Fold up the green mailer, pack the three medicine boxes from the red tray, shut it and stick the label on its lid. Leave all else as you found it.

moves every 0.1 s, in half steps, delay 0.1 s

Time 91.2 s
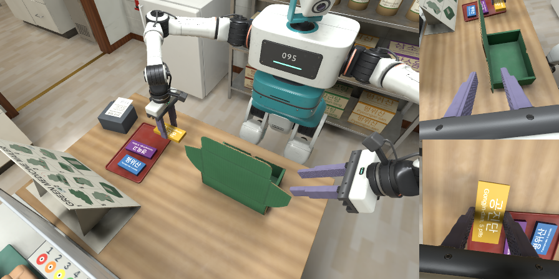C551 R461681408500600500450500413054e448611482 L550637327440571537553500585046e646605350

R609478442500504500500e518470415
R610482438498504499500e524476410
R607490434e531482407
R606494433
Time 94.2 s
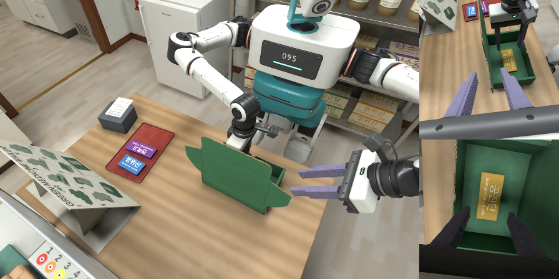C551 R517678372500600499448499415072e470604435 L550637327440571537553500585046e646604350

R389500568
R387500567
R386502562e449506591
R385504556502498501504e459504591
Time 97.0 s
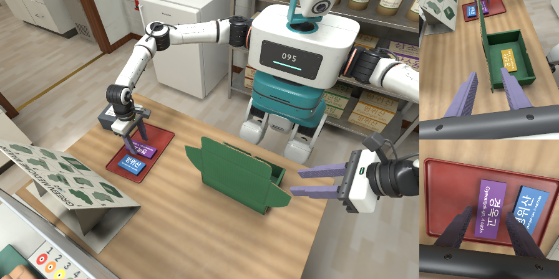C551 R423698404500600500458500409066e448618474 L550637327440571537553500585046e646604350

R500524500
R500520500
R500512500
hold
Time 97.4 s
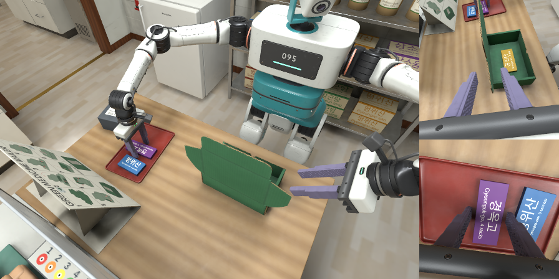C551 R423702404500600500458500409066e448620474 L550637327440571537553500585046e646604350

hold
R502500501500500500474
hold
R500500500
hold
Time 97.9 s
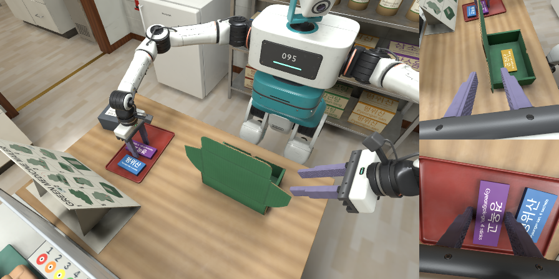C551 R423702404500600500458500409050e448620474 L550637327440571537553500585046e646604350

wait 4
R500498500
R500490500
R500476500
R500458500
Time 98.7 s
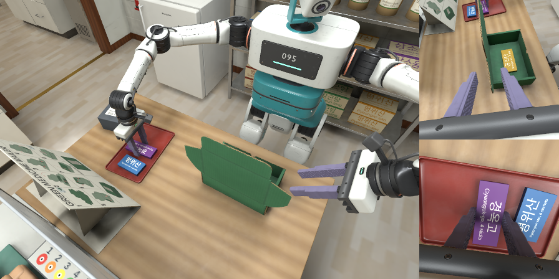C551 R423701404500600500458500409049e448619474 L550637327440571537553500585046e646604350

R500444500
R500452500
R500470500
R500486500
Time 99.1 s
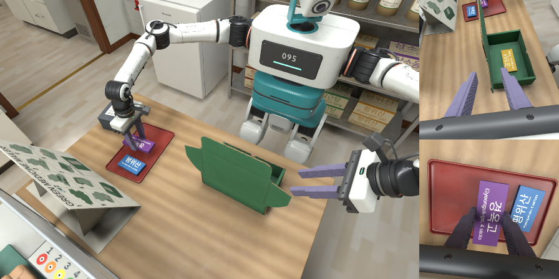C551 R423691404500600500458500409049e448616475 L550637327440571537553500585046e646604350

hold
hold
hold
R513498499
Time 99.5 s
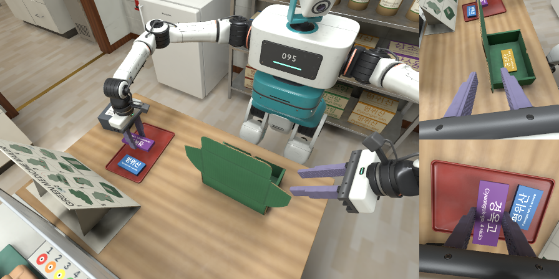C551 R423690404500600500458500409049e448616475 L550637327440571537553500585046e646604350

R531494497500502500500
R558486494500504500500
R583480492500506500500e500482510
R605474490500506500500e502478501
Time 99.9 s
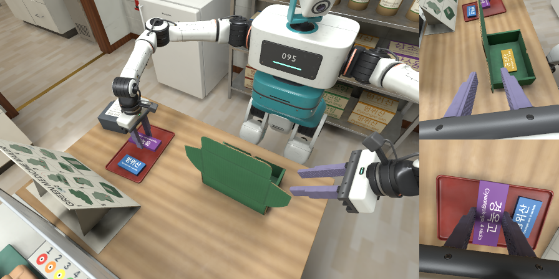C551 R433688403500600500456500410049e448615477 L549637327440571537553500585046e646604350

R620472489501506498500e503480495
R625472490501508498500e505482486
R624472487501508498500e508480471
R621476480501506498500e512480455
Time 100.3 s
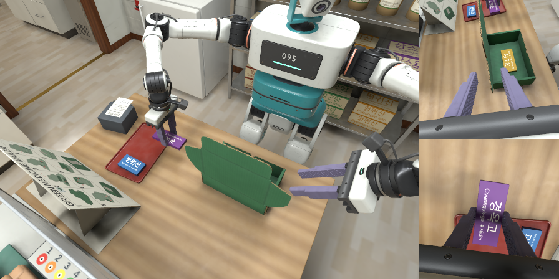C551 R463681400499600500450499413049e449609474 L550637327440571537553500585046e646604350

R620480472500506497500e516480445
R617486458
R614490445
R610496438
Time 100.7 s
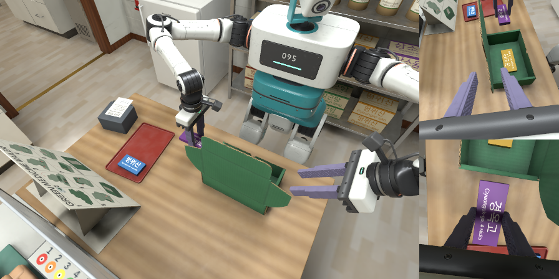C551 R489677391499600500448500415049e455605458 L550637327440571537553500585046e646604350

R607500431
R605500430e565492404
R603502430e572492411
R595514434
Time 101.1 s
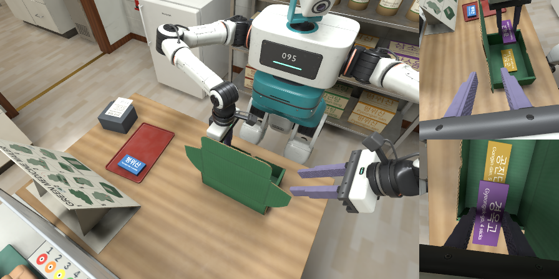C551 R512678375500600501448501415049e469604436 L550637327440571537553500585046e646604350

R579530446
R547554467
R516574487
R500572497
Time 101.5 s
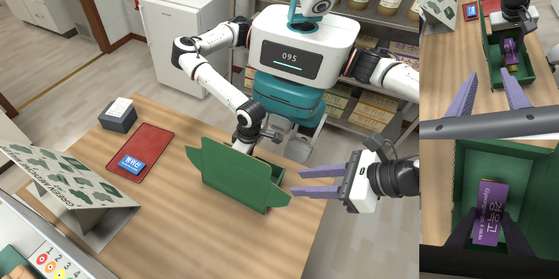C551 R524689368500600500448500415049e478610426 L550637327440571537553500585046e646604350

R497558500
R497540500
R500524500500500500516
hold
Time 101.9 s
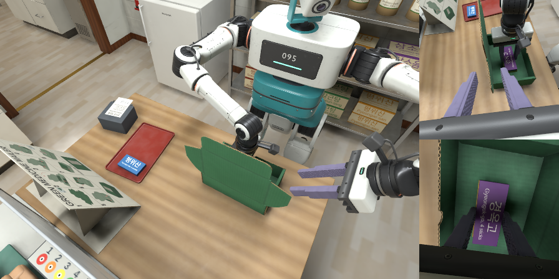C551 R524699368500600500448500415049e478615425 L550637327440571537553500585046e646604350

R500504500
hold
hold
hold
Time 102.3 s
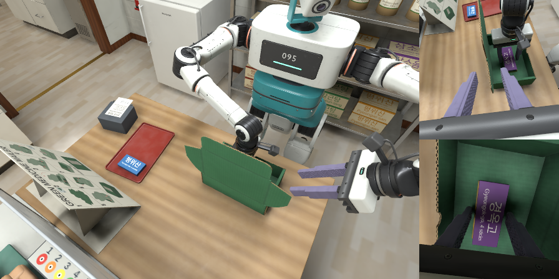C551 R524699368500600500448500415065e478615425 L550637327440571537553500585046e646604350

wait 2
R500496500
R500484500
R500468500
R498438499
R495416504
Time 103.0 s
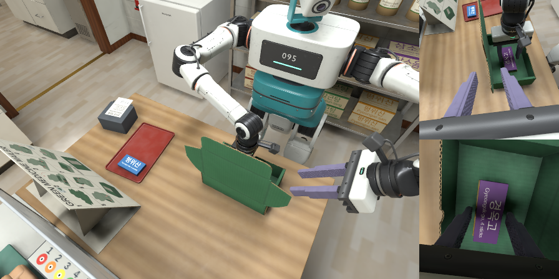C551 R524694368500600500448500415065e478611426 L550637327440571537553500585046e646604350

R469420520
R436438538
R409466553e436476570
R394490565
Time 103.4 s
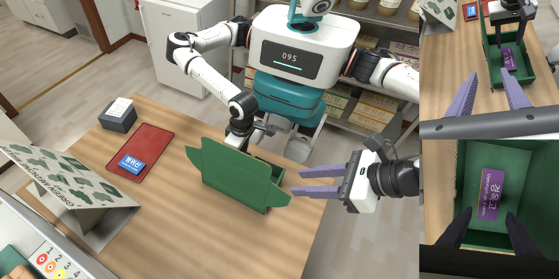C551 R514678373500600499448499415065e468604437 L550637327440571537553500585046e646604350

R389500568
R385502566502500501503
R381502556
R375504539502500501511
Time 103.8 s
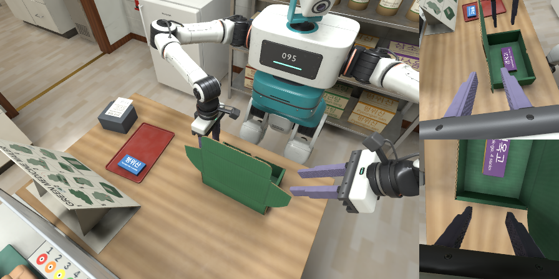C551 R489677388500600499448499415065e454606458 L550637327440571537553500585046e646604350

R371508517
R372510498502500501516e490510525
R371510485e498506503
R370508480502498501508
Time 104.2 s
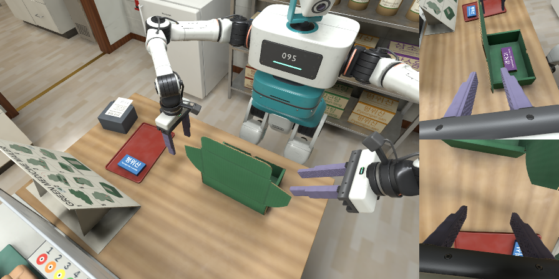C551 R464679392500600500448500415085e451608466 L550637327440571537552500585046e646604350

R370510477
R372510477499498502509
R384510480
R399508480
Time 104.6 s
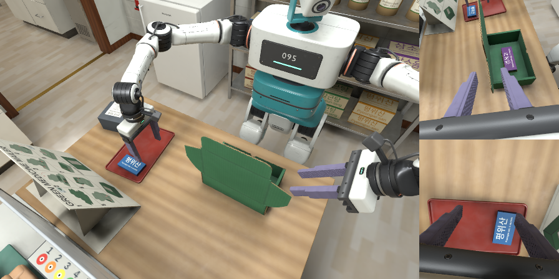C551 R431681388502600501449501414102e453613457 L550637327440571537552500585046e646604350

R427506483
R455504488
R479502492
R493500495
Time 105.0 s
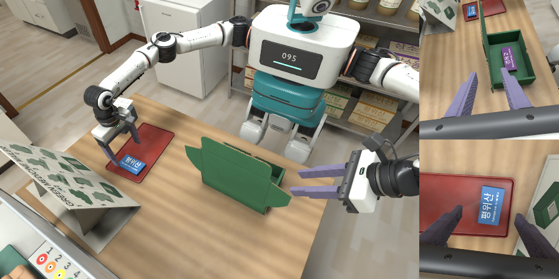C551 R417682385501600500449501414102e458615448 L550637327440571537552500585046e646604350

hold
hold
hold
R500512500499500502467
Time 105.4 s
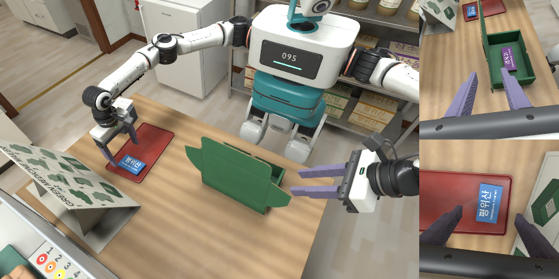C551 R417682385500600500449500414102e458615448 L550637327440571537553500585046e646604350

R502528501
R500542503
R503548502
R502548501
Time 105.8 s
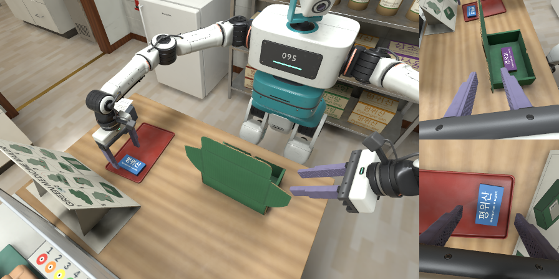C551 R417689385500600500449500414081e457619450 L550637327440571537553500585046e646604350

R500544503
R500536500
R500532500
R500526500
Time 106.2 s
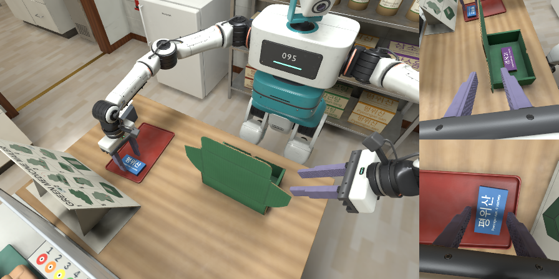C551 R417698386500600500449500414069e457623449 L550637327440571537553500585046e646604350

R500522500
R500512500
hold
hold
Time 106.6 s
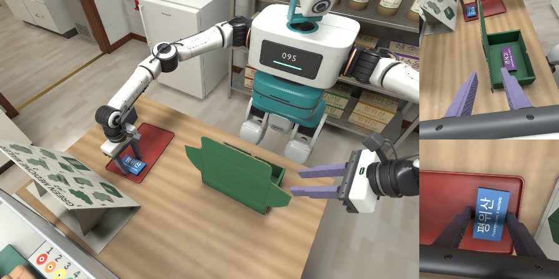C551 R417702386500600500450500414069e457624449 L550637327440571537553500585046e646604350

R500500500500500500478
hold
hold
hold
hold
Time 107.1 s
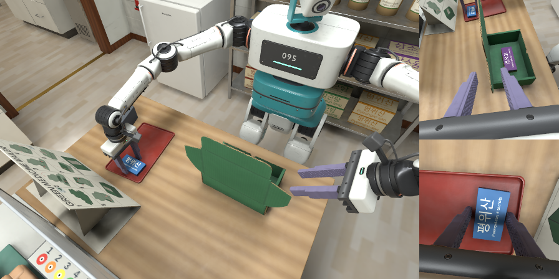C551 R417702386500600500449499414057e457624449 L550637327440571537553500585046e646604350

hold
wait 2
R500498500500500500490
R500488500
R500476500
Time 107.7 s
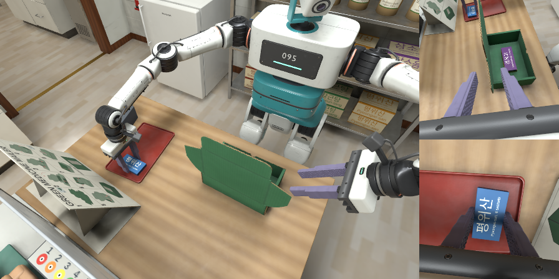C551 R418702386500600500450500414054e457624449 L550637327440571537553500585046e646604350

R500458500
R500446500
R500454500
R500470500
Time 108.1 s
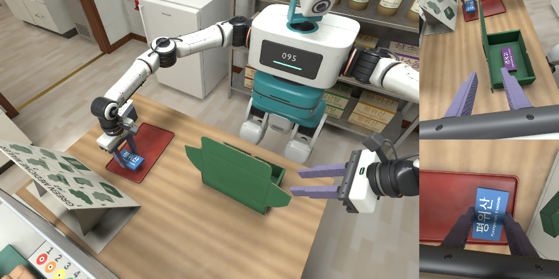C551 R417691386500600500449499414056e456619451 L550637327440571537553500585046e646604350

hold
R500496500
R500500500500500500490
R500500500500500500490
R500500500500500500490
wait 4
R515498503
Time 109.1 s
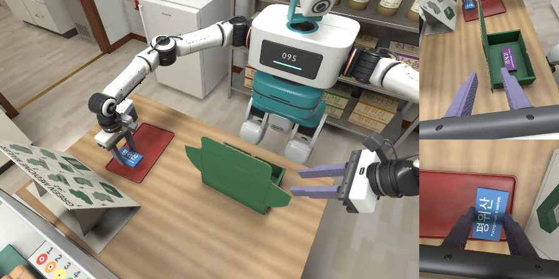C551 R417690386500600500450499414054e456618450 L550637327440571537553500585046e646604350

R531494507
R557486513
R584480520501502498500e480470552
R605478525e484472555
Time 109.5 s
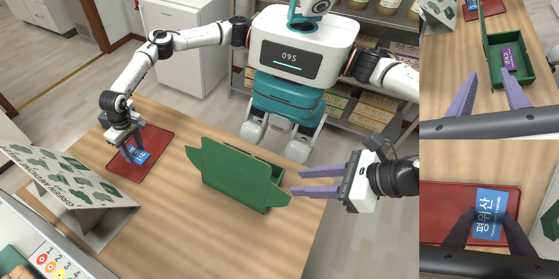C551 R430687388499600500449499414054e452614460 L550637327440571537553500585046e646604350

R617476528e487480547
R621474529e492480536
R624476528
R625476524502502497500
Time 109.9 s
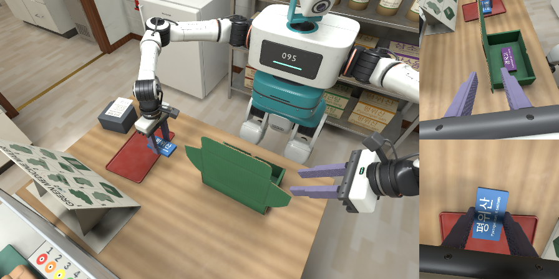C551 R456682394499600499449499414054e450610469 L550637327440571537553500585046e646604350

R623476516
R624482497
R623486474e525478437
R617492452
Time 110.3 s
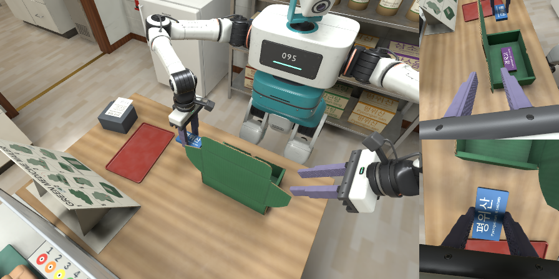C551 R484678393499600500448500415054e453606461 L550637327440571537553500585046e646604350

R610498438
R607500431498502499500
R607500431
R605502430
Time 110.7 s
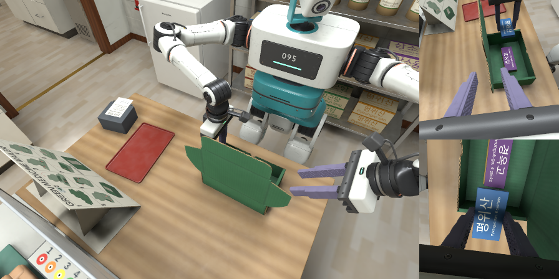C551 R505677381499600501447501415054e462604445 L550637327440571537553500585046e646604350

R598512434e574502422
R568540452e555514446
R536564474
R512568489
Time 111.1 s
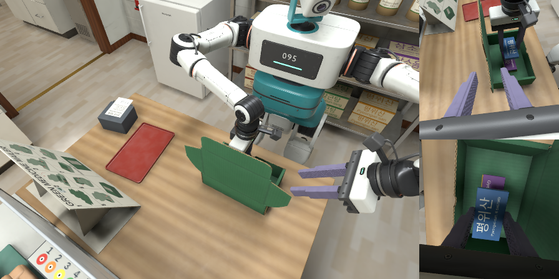C551 R524686368499600501447500415054e478608426 L550637327440571537552500585046e646604350

R502558497
R500540500
R500524500500498500516
R500510500
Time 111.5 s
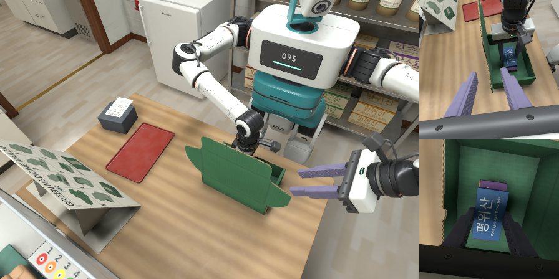C551 R524695368500600500448500415054e478613425 L550637327440571537553500585046e646604350

R500506500500500500500
hold
hold
hold
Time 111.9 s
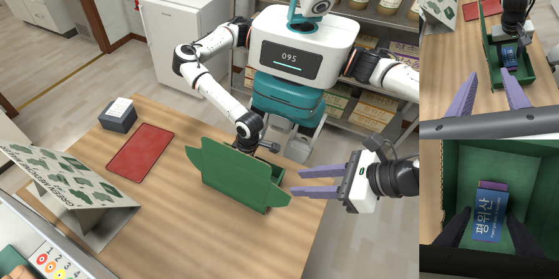C551 R524695368500600500448500415070e478613425 L550637327440571537553500585046e646604350

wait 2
R500498500
R500484500
R497468500
R497440500
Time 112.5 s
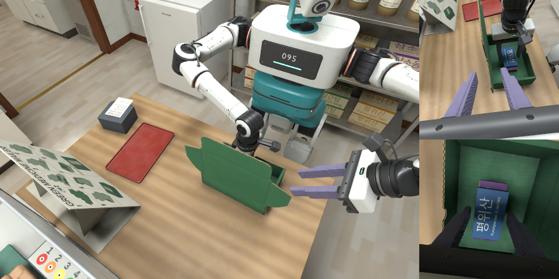C551 R524693368500600500448500415070e478612425 L550637327440571537553500585046e646604350

R492420504500500497500
R465424522494500491500
R434440539490500483500 L499502502
R413456547487500476500 L490508508
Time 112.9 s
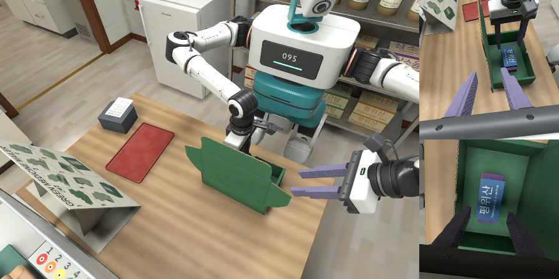C551 R516676372507600495448499415070e468605437 L550637327440571537553500585046e646604350

R407468552485500472500 L482518512
R405474556485500472500e423524634 L469534517
R404474553485500472500e443528631 L457548523
R404472550485500472500e460532623 L456550525
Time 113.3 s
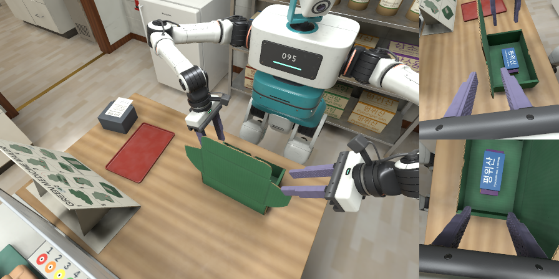C551 R495669384527595482448499415070e451610466 L543644331440571537553500585046e644606349

R404472543487500474494e477526603 L458548525
R407472511485500472500 L461544524
R412474472485500472487 L465540522
R425482443487500476500 L467540519
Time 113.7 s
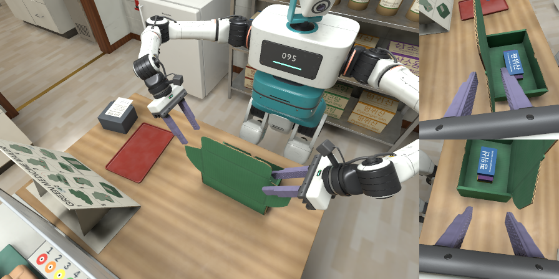C551 R474662387547584471447500415057e448616480 L534654336440571537553500585046e640609348

R440486422488500479493 L467538519
R452488412488500482500 L472532515
R465492414489500485500 L480522511500498500460
R502504431492500490500 L491512506500498500460
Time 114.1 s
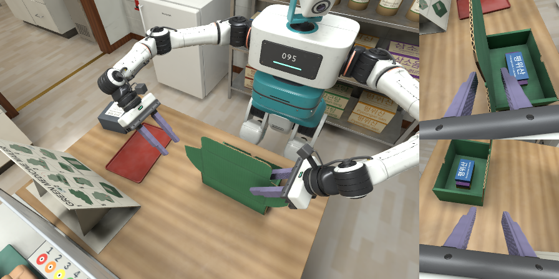C551 R462660369559572464448500415050e451620462 L528661340440571537552500585046e637612347

R537514448 L499504502500500500460
R542514464499502502500 L502500501500500500465
R530510477
R517506490
